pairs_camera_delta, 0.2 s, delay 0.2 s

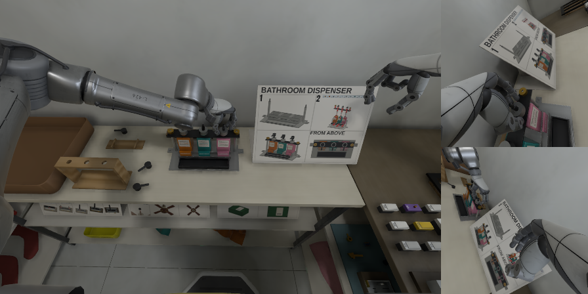R 423 -114 508, 0 63 77, -55 -64 53, 36, tips 14 24 134, 26 77 136, 7 77 135, -11 43 71. L 12 -67 720, 0 63 78, -78 49 -39, 37, tips 14 -24 134, 26 -77 135, 6 -77 134, -11 -45 65. Base. Head 1 51. Camera 650, 0 -63 -78

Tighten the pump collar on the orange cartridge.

R: position x=+0 y=+0 z=+0 grip=+1 thumb thumb_x=+0 thumb_y=+1 thumb_z=+0 index index_x=+0 index_y=+0 index_z=+0 middle middle_x=+1 middle_y=-1 middle_z=+0 ring ring_x=+0 ring_y=+0 ring_z=+0 | L: position x=+0 y=-3 z=-3 rotation rx=+0.0 ry=-0.1 rz=-0.1 grip=+1 thumb thumb_x=+0 thumb_y=+0 thumb_z=+1 index index_x=+0 index_y=+0 index_z=+0 middle middle_x=+0 middle_y=-1 middle_z=+1 ring ring_x=+0 ring_y=+1 ring_z=+6 | base forward=+0 left=+0 turn_left=+0.0
